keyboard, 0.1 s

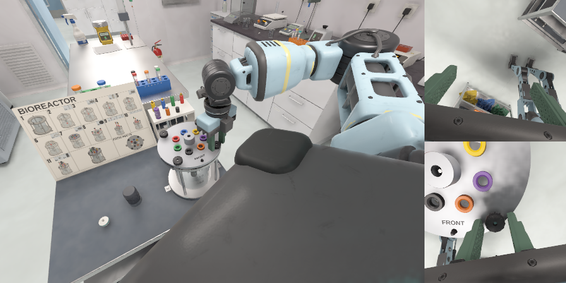R 13 392 380, 0 100 0, 70 0 71, 36. L -442 234 -242, 0 100 0, 65 0 76, 110. Base. Head -49 45. Camera 620, 0 71 70, 100 0 0

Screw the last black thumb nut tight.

R> x22
